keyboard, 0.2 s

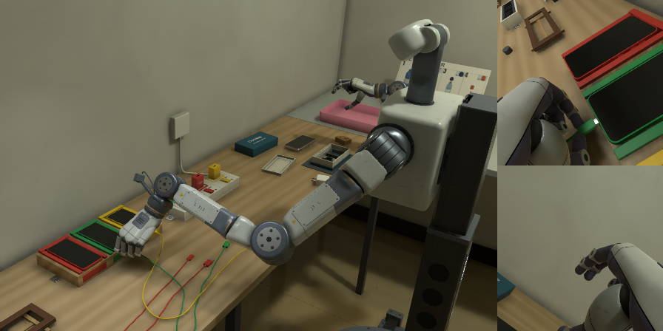R 405 672 2025, -66 70 27, -65 -71 27, 69, tips 15 5 124, 23 88 126, 6 89 125, -10 40 66, -22 40 59. L -286 865 1196, -18 98 13, 62 1 79, 0, tips 14 -34 107, 19 -54 109, 7 -43 69, -10 -41 62, -21 -40 55. Base. Camera 894, 2 44 90, 100 -5 0

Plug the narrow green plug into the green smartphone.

R> x1 L> a2 r1 e1
